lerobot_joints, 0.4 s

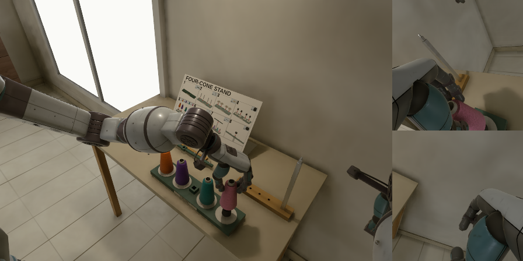R joints 88 68 -79 90 66 -49 28, 776 -497 242, -1 -1 -100, 100 0 -1, 20, tips 24 30 133, 25 87 135, 9 54 93. L joints 56 13 -58 109 22 -85 35, 603 -164 178, -1 0 -100, -86 52 1, 32, tips 21 -30 153, 34 -82 154, 9 -81 154. Torso joints 520. Base. Camera 204 -492 789, 49 62 -61, 79 -61 1
{"right_j1.pos": 87.5, "right_j2.pos": 68.1, "right_j3.pos": -79.3, "right_j4.pos": 89.6, "right_j5.pos": 66.0, "right_j6.pos": -49.1, "right_j7.pos": 28.2, "right_grip.pos": 17, "right_thumb_x.pos": 23.8, "right_thumb_y.pos": 29.9, "right_thumb_z.pos": 133.0, "right_index_x.pos": 25.1, "right_index_y.pos": 87.1, "right_index_z.pos": 134.9, "right_middle_x.pos": 8.5, "right_middle_y.pos": 54.3, "right_middle_z.pos": 92.8, "left_j1.pos": 56.1, "left_j2.pos": 13.2, "left_j3.pos": -57.6, "left_j4.pos": 109.1, "left_j5.pos": 21.8, "left_j6.pos": -85.3, "left_j7.pos": 35.0, "left_grip.pos": 27, "left_thumb_x.pos": 21.3, "left_thumb_y.pos": -29.6, "left_thumb_z.pos": 152.8, "left_index_x.pos": 33.8, "left_index_y.pos": -82.2, "left_index_z.pos": 154.3, "left_middle_x.pos": 8.5, "left_middle_y.pos": -81.5, "left_middle_z.pos": 154.0, "t1.pos": 520.4, "forward.pos": 0.0, "left.pos": 0.0, "turn_left.pos": 0.0}

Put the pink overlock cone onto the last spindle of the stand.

{"right_j1.pos": 87.5, "right_j2.pos": 68.2, "right_j3.pos": -79.3, "right_j4.pos": 89.6, "right_j5.pos": 66.0, "right_j6.pos": -49.1, "right_j7.pos": 28.2, "right_grip.pos": 17, "right_thumb_x.pos": 23.9, "right_thumb_y.pos": 29.3, "right_thumb_z.pos": 132.8, "right_index_x.pos": 24.7, "right_index_y.pos": 87.1, "right_index_z.pos": 134.7, "right_middle_x.pos": 8.5, "right_middle_y.pos": 54.2, "right_middle_z.pos": 92.1, "left_j1.pos": 53.2, "left_j2.pos": 14.1, "left_j3.pos": -59.1, "left_j4.pos": 106.2, "left_j5.pos": 19.3, "left_j6.pos": -80.0, "left_j7.pos": 34.7, "left_grip.pos": 15, "left_thumb_x.pos": 22.4, "left_thumb_y.pos": -45.1, "left_thumb_z.pos": 149.4, "left_index_x.pos": 32.7, "left_index_y.pos": -73.9, "left_index_z.pos": 152.2, "left_middle_x.pos": 8.2, "left_middle_y.pos": -73.9, "left_middle_z.pos": 151.3, "t1.pos": 520.2, "forward.pos": 0.2, "left.pos": -0.2, "turn_left.pos": 0.0}
